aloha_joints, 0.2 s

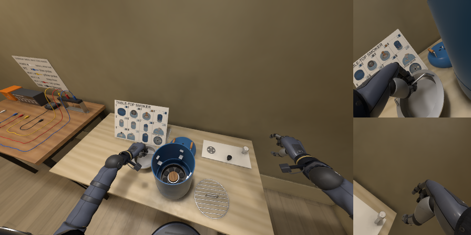R joints -26 65 9 113 6 -19 60, 522 -437 260, 57 0 -82, 82 1 57, 42, tips 15 8 125, 15 86 125, 6 44 74, -10 40 66, -21 40 59. L joints -9 24 -4 108 33 -43 -6, 497 238 106, 27 -16 -95, -93 23 -30, 0, tips 16 -42 123, 20 -52 125, 5 -48 124, -12 -47 122, -27 -49 109. Torso joints 804. Base. Head 6 43. Camera 133 8 761, 73 7 -68, 10 -99 0
[-0.149, 0.413, -0.066, 1.886, 0.576, -0.744, -0.112, 0.00, 0.016, -0.042, 0.123, 0.020, -0.052, 0.125, 0.005, -0.048, 0.124, -0.012, -0.047, 0.122, -0.027, -0.049, 0.109, -0.461, 1.132, 0.163, 1.970, 0.101, -0.334, 1.039, 0.44, 0.015, 0.008, 0.125, 0.015, 0.086, 0.125, 0.006, 0.044, 0.074, -0.010, 0.040, 0.066, -0.021, 0.040, 0.059, 0.804, 0.000, 0.000, 0.000, 0.101, 0.744]

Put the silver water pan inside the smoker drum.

[-0.132, 0.454, -0.073, 1.898, 0.630, -0.754, -0.129, 0.00, 0.017, -0.057, 0.117, 0.020, -0.041, 0.121, 0.004, -0.045, 0.122, -0.012, -0.045, 0.121, -0.027, -0.049, 0.109, -0.461, 1.131, 0.162, 1.971, 0.101, -0.334, 1.039, 0.44, 0.015, 0.007, 0.125, 0.015, 0.086, 0.125, 0.006, 0.044, 0.074, -0.010, 0.040, 0.066, -0.021, 0.040, 0.059, 0.804, 0.000, 0.000, 0.000, 0.101, 0.744]
